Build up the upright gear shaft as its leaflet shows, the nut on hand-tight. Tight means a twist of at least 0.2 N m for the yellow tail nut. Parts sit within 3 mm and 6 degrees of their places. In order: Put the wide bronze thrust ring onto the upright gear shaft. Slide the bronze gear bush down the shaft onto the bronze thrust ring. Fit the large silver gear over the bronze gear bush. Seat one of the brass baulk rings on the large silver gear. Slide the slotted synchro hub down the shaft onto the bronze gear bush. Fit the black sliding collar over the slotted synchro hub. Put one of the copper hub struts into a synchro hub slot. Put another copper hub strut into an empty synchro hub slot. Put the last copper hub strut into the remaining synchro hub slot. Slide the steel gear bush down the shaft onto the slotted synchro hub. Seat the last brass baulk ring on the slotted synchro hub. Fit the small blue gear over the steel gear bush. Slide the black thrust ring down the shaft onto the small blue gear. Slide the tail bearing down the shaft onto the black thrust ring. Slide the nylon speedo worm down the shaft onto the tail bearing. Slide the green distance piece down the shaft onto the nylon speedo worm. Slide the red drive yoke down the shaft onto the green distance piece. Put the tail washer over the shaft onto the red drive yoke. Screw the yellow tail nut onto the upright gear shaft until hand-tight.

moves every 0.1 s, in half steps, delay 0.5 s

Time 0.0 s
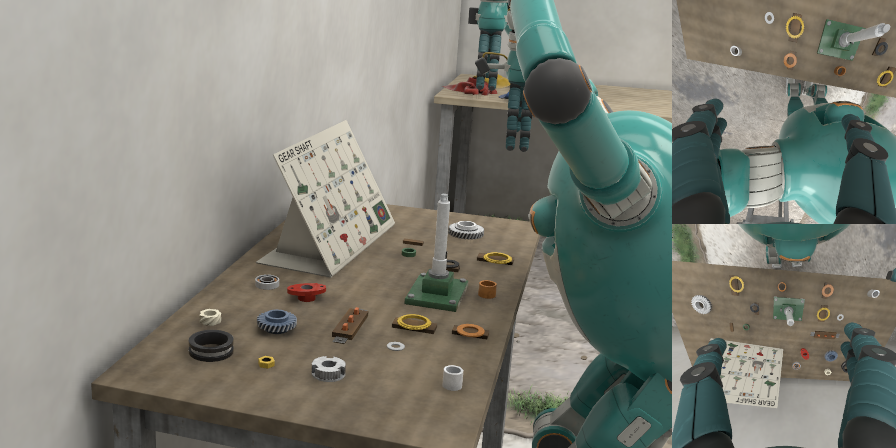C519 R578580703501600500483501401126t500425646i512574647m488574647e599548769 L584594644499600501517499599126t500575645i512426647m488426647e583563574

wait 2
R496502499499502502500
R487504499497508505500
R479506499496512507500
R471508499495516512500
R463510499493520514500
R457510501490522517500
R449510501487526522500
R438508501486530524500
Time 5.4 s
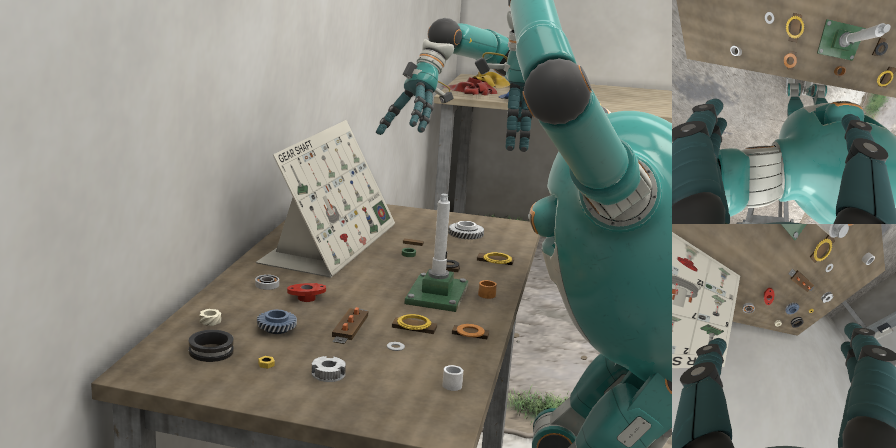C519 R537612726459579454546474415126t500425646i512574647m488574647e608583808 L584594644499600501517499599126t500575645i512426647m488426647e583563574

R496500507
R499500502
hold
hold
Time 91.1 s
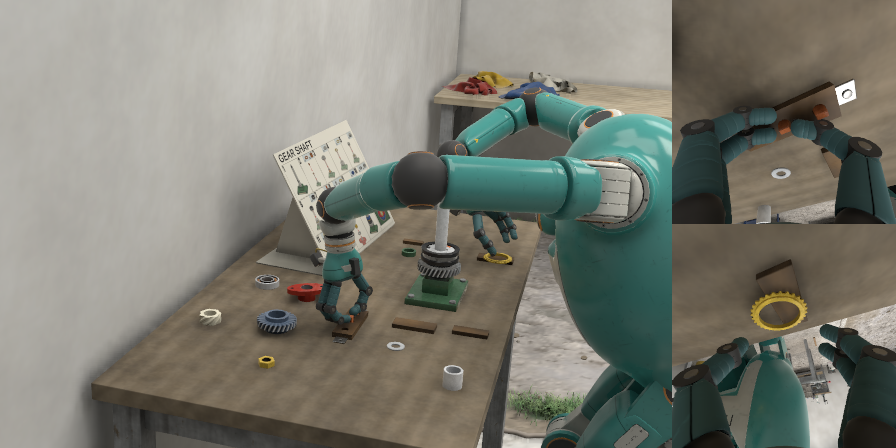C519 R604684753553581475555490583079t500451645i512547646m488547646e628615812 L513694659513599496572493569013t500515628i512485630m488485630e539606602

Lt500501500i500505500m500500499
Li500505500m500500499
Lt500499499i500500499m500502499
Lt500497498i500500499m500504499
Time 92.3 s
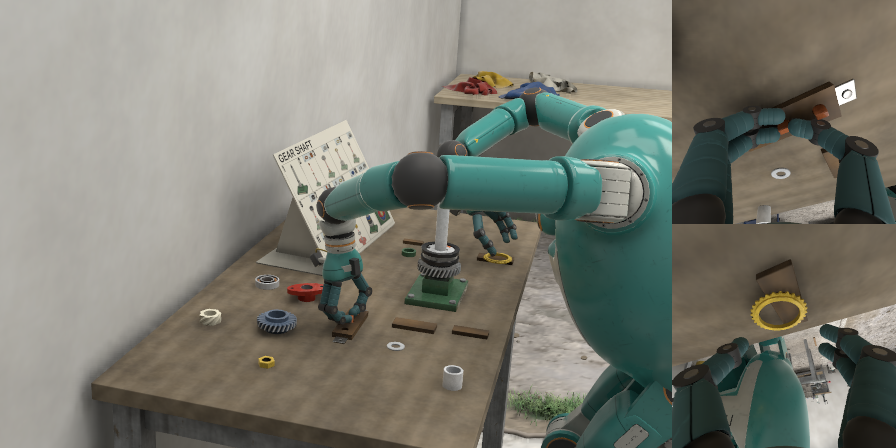C519 R604685753553581475555490583079t500451645i512547646m488547646e628615812 L513694659513599496572493569005t500513630i512493630m488489631e539606602

L535454554
L546454568499500496500e495474539
L550458575e494474550
L552460576499500496500
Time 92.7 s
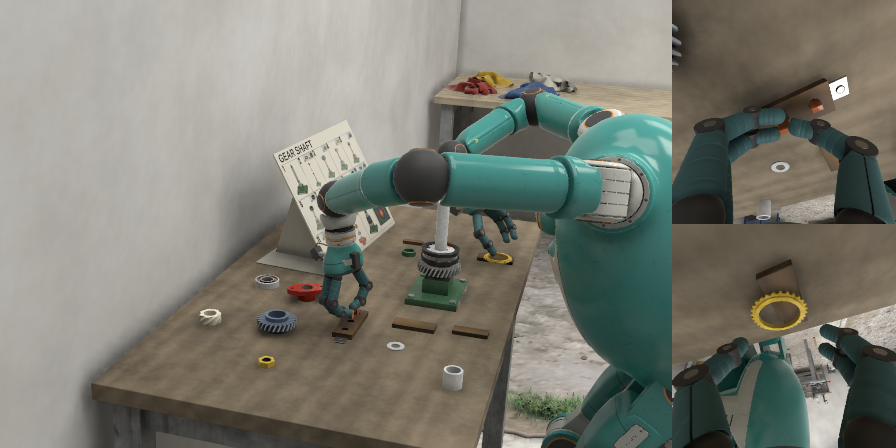C519 R604685753553581475555490583079t500451645i512547646m488547646e628615812 L513690659513599496572493569005t500513629i512493630m488489631e539604601

L552462574499500496500
L552462574499500496500
L552460574t500497499m500504498
L550462575499500498500
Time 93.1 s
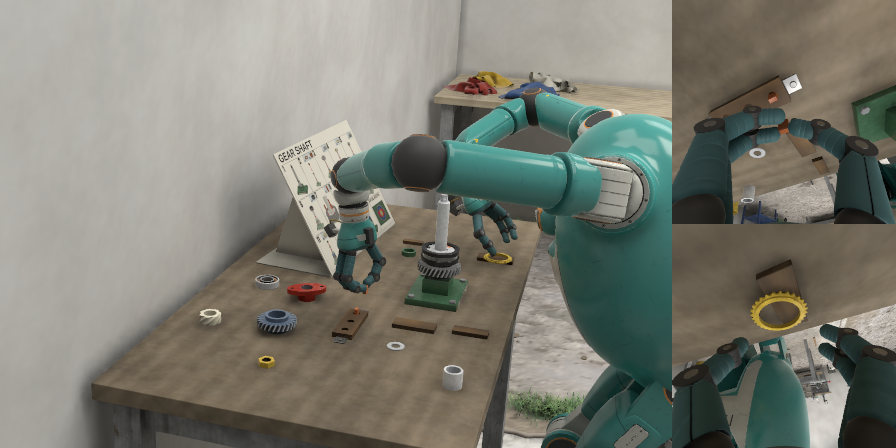C519 R604685753553581475555490583079t500451645i512547646m488547646e628615812 L521681671515599495572492569005t500513629i512493630m488489631e538600606

L552464574499500496500e507482565
L560472566e509482558
L564484554501498498500e509488550
L559504528e505496530
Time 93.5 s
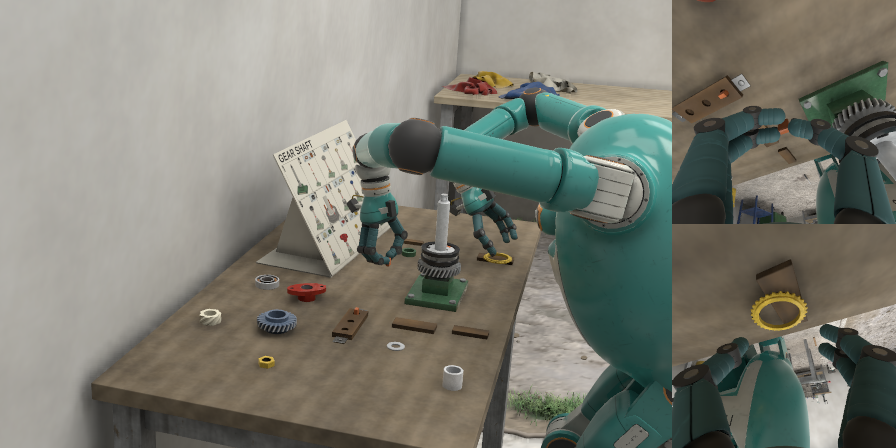C519 R604685753553581475555490583079t500451645i512547646m488547646e628615812 L533672688517598494572491569005t500513629i512493630m488489631e537596618

L543514504499500498500
L524514495
hold
hold
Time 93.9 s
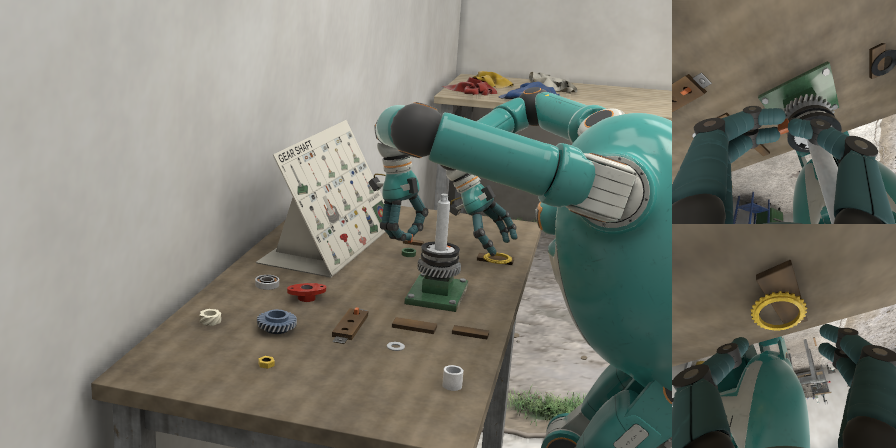C519 R604685753553581475555490583079t500451645i512547646m488547646e628614812 L546665703519598494572491569004t500513630i512493630m488489631e539592632

hold
L499502498502498499500
L499506498502494499500
L499510498
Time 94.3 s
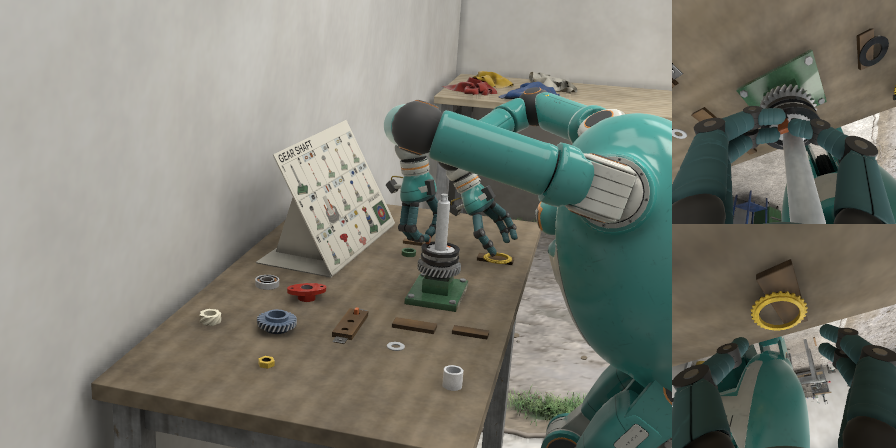C519 R604684753553581475555490583079t500451645i512547646m488547646e628614812 L554667705520598494571490570004t500513630i512493630m488489631e539591636

L499512498500496500500t500498499m500505497
L499512498
L500510500
L500506500
hold
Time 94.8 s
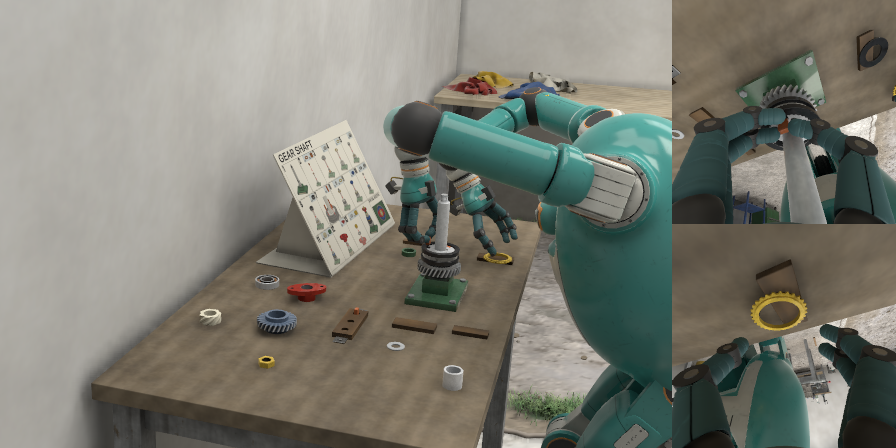C519 R604684753553581475555490583079t500451645i512547646m488547646e628614812 L554668705520598495570489571004t500513630i512493630m488489631e539592635

hold
Lt500499500m500502499
Lt500499500m500501500
Lt500502500i500498500m500498500
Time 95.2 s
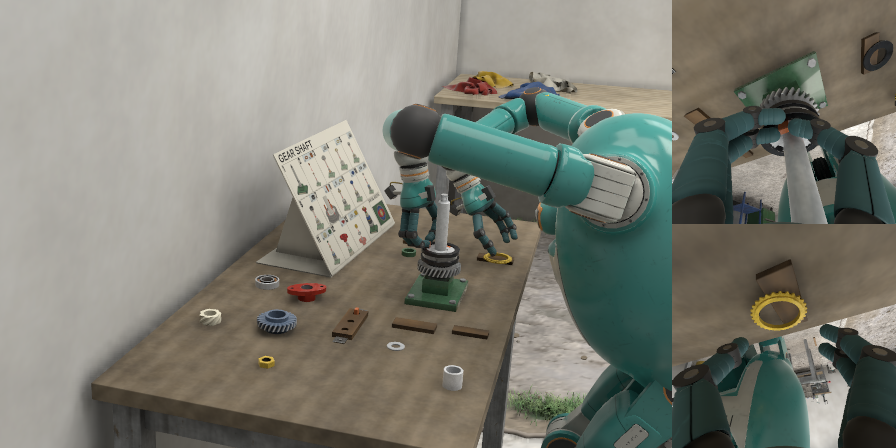C519 R604685753553581475555490583079t500451645i512547646m488547646e628614812 L554670704521598495568489572005t500513630i512493630m488489631e539593635

Lt500503500i500497500m500497500
Lt500505500i500495500m500495500
Lm500496500
Lt500504500m500496500
Lt500501500
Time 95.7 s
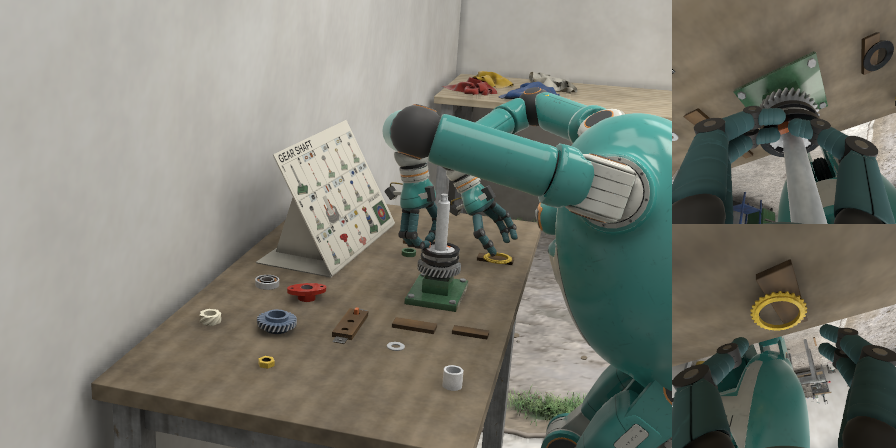C519 R604685753553581475555490583079t500451645i512547646m488547646e628614812 L554670704521598495568489572005t500513630i512493630m488489631e539593635

Lt500499500
hold
Lt500499500
hold
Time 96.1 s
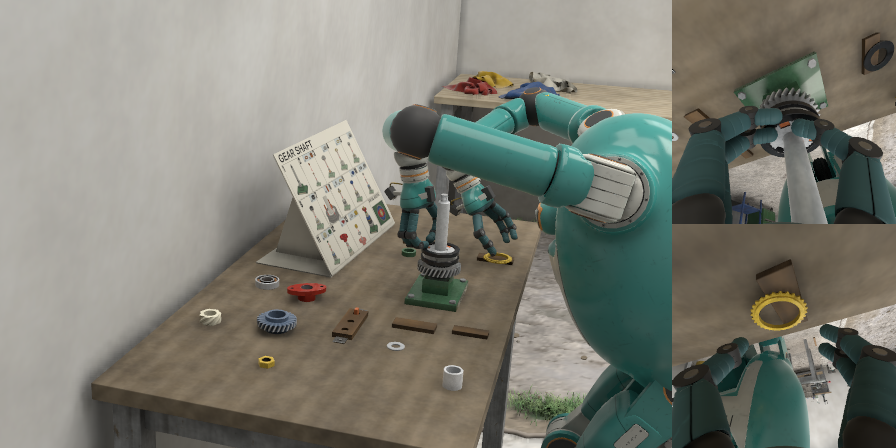C519 R604685753553581475555490583079t500451645i512547646m488547646e628614812 L554670704521598495568489572012t500517630i512489629m488486631e539593635

Lm500499501
L494492502t500502500i500496501m500497501
L486474502t500501500i500495501
L469472488m500499500
L450490465501502502500m500501499
L437512444501502504500
L437526436
L438532433501502504500e496510447
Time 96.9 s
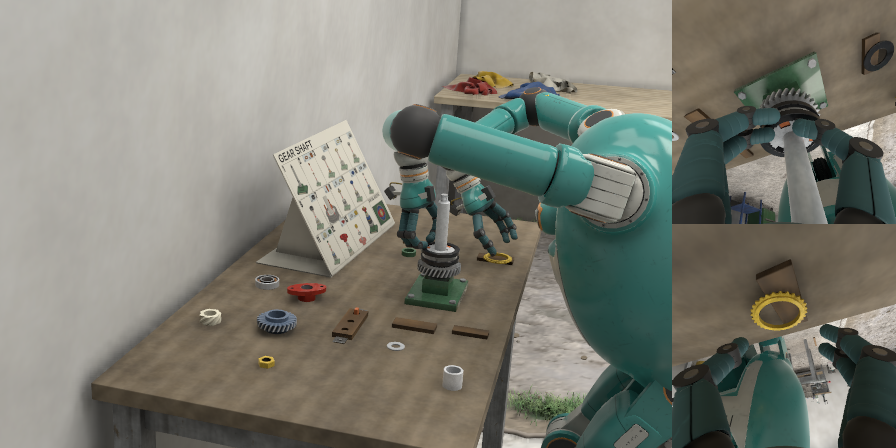C519 R604685753553581475555490583079t500451645i512547646m488547646e628614812 L553670705521598495568489572015t500517630i512488630m488483631e539593635

L438534433
L438532433499502504500
L438532433499502504500
L440534434501502504500
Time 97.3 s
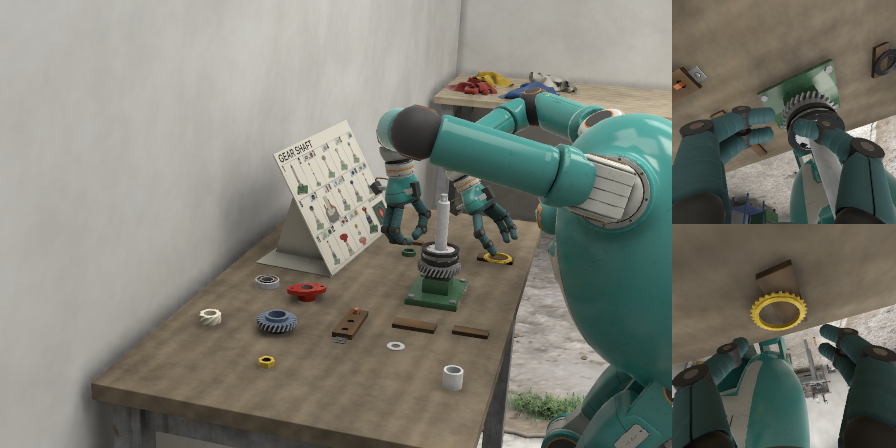C519 R604685753553581475555490583079t500451645i512547646m488547646e628614812 L543667698519598496569490572018t500518630i512483631m488482631e538593628

L443540436501502504500
L456544453
L476544476
L491534492
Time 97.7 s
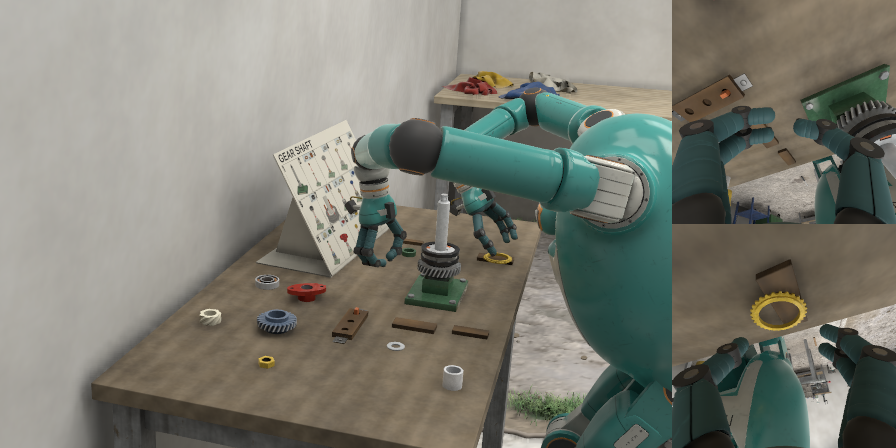C519 R604685753553581475555490583079t500451645i512547646m488547646e628614812 L529674683516599496570491571018t500518630i512483631m488483631e538596616

L498516499
L500504500501500502500
hold
hold
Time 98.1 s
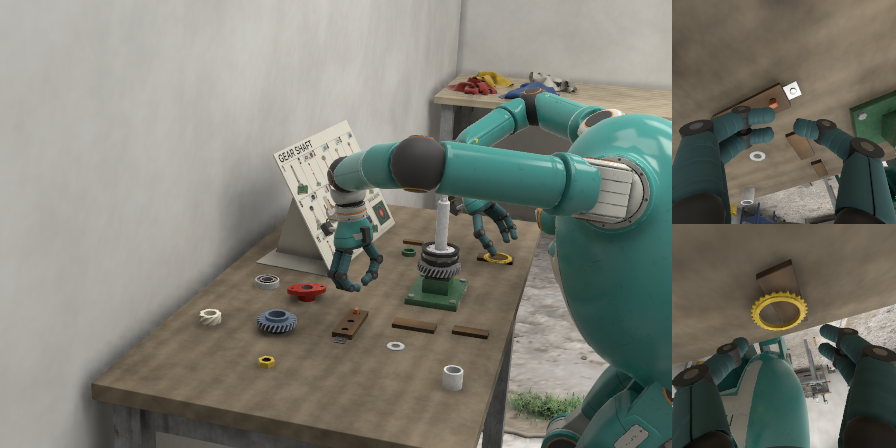C519 R604684753553581475555490583079t500451645i512547646m488547646e628614812 L517683670514599496571492570018t500518630i512483631m488483631e538601607

L500512500t500498499i500501499e499500504
L500526500t500497499i500502499m500502499e498508507
L500530500t500499500i500501500m500501500e497512509
L500528500t500498499i500502500m500502499
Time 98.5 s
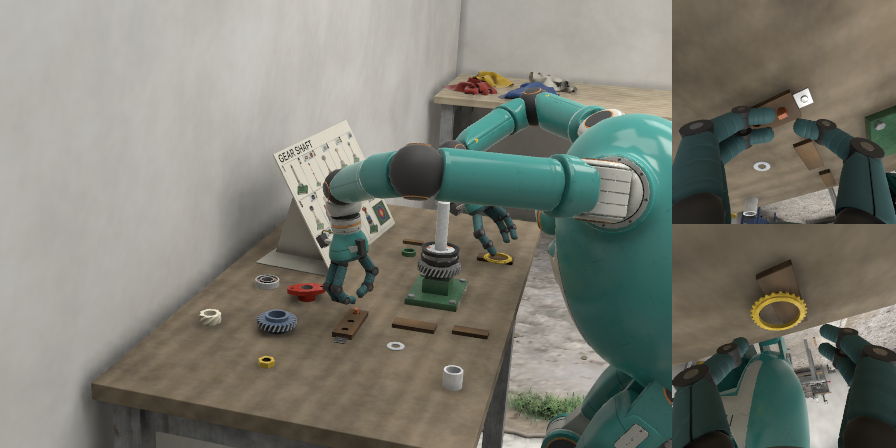C519 R604684753553581475555490583079t500451645i512547646m488547646e628614812 L516688669514599496571493570018t500518630i512483631m488483631e538604607

L500516500
hold
Lt500501500
Lt500499500i500501500m500501500
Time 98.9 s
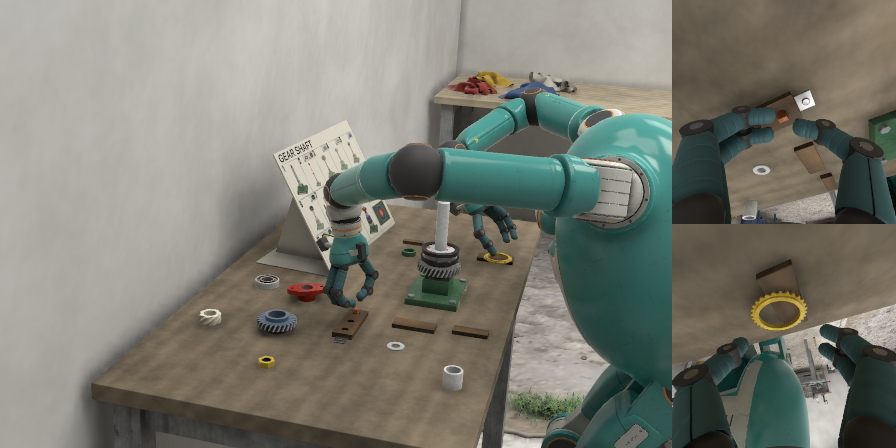C519 R604684753553581475555490583079t500451645i512547646m488547646e628614812 L516690669513599496571493570016t500517629i512484630m488483630e537604608

Lt500497501i500504501m500504501
Lt500496501
Lt500496501i500504501m500504501
Lt500496500i500505500m500505500
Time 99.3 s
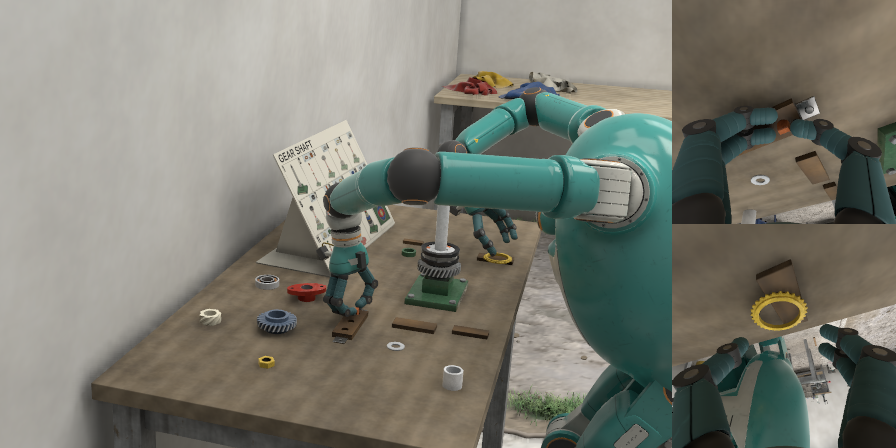C519 R604685753553581475555490583079t500451645i512547646m488547646e628614812 L516694669513599496571493570013t500515628i512486630m488485630e537606609

Lt500502500i500505500m500501500
Li500505500
Lt500499499i500500499m500502499
Lt500496498i500500498m500503498
Lt500497499i500499499
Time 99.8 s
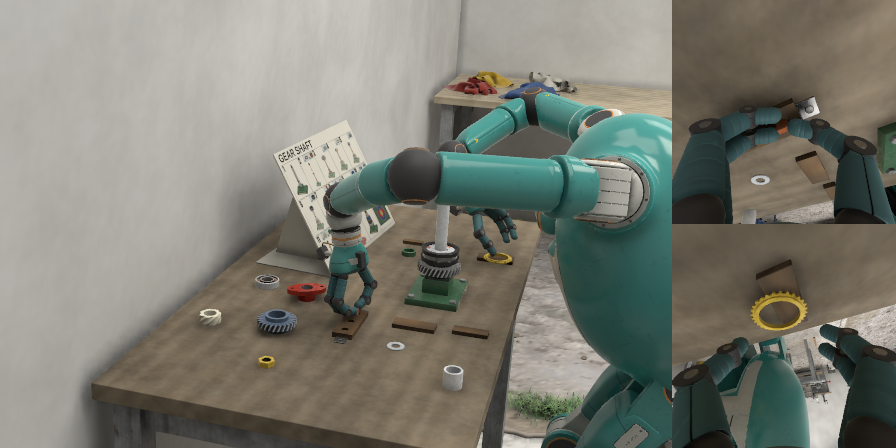C519 R604685753553581475555490583079t500451645i512547646m488547646e628614812 L516694669513599496571493570006t500512630i512490631m488488631e537606609

hold
hold
L500492500m500503499
L500482500
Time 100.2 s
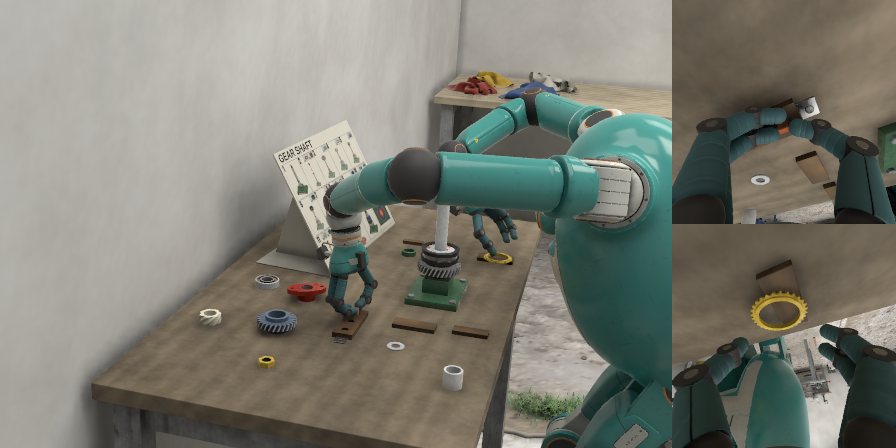C519 R604685753553581475555490583079t500451645i512547646m488547646e628614812 L516694669513599496571493570005t500513629i512494630m488489631e537606609

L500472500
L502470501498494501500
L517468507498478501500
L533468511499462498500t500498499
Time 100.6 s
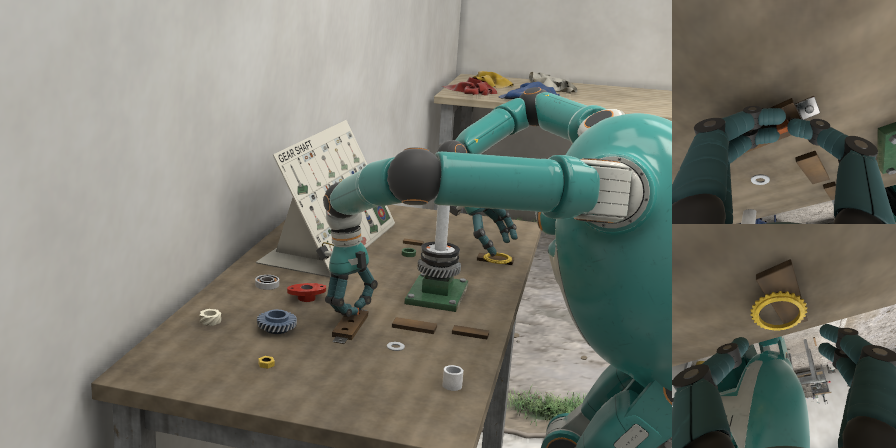C519 R604685753553581475555490583079t500451645i512547646m488547646e628614812 L516694669513599496571493570004t500512629i512493630m488488631e537606609

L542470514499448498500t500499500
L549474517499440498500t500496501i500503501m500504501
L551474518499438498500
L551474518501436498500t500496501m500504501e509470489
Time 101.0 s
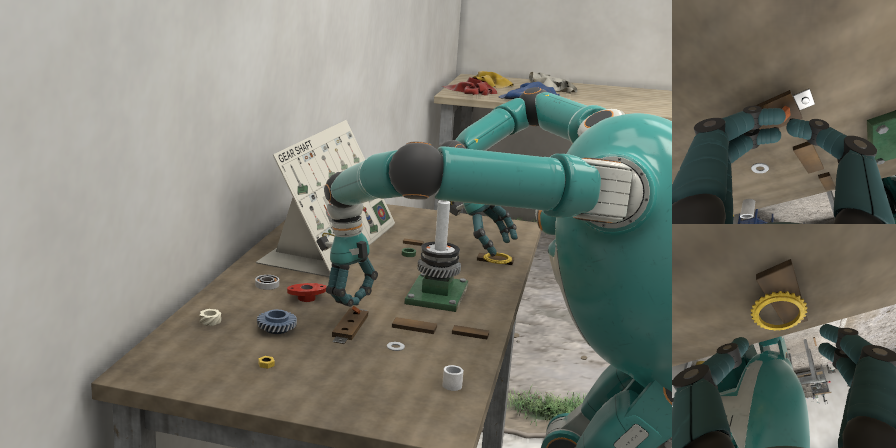C519 R604684753553581475555490583079t500451645i512547646m488547646e628614812 L517688669513599496569494573002t500511629i512493630m488490630e538603608

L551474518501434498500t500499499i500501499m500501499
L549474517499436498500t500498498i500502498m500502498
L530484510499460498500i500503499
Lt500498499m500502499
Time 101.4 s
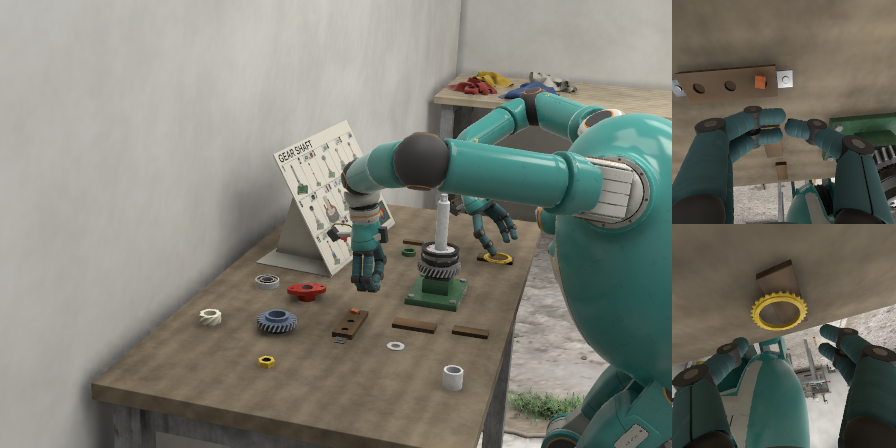C519 R604685753553581475555490583079t500451645i512547646m488547646e628614812 L526682672515599502534493594000t500509629i512494630m488492631e539599605

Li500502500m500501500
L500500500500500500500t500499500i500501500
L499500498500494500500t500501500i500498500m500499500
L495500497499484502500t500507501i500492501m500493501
